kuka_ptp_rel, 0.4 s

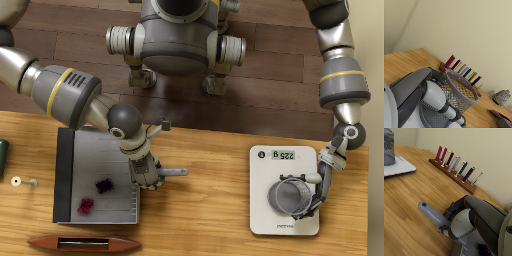R joints 91 28 -93 98 -138 56 -104, 646 18 55, -5 21 -98, 98 20 -1, 16, tips 13 24 105, 19 52 105, 4 52 105, -10 50 102, -22 49 91. L joints 28 37 2 79 110 -40 7, 674 333 78, 37 -91 -18, -93 -38 1, 80, tips 13 8 104, 18 -87 105, 4 -82 106, -10 -82 103, -23 -81 90. Torso joints 198. Camera 714 98 1022, -19 -1 -98, -9 100 1

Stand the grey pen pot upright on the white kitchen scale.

R: PTP_REL {A1 0.08, A2 -0.36, A3 0.58, A4 -2.81, A5 0.43, A6 -0.07, A7 0.37}
R: GRIP(0.2)
R: SET_middle({middle_x 0.3, middle_y 1.3, middle_z 0.4})
R: SET_little({little_x -1.2, little_y 0.3, little_z 0.3})
L: GRIP(64.8)
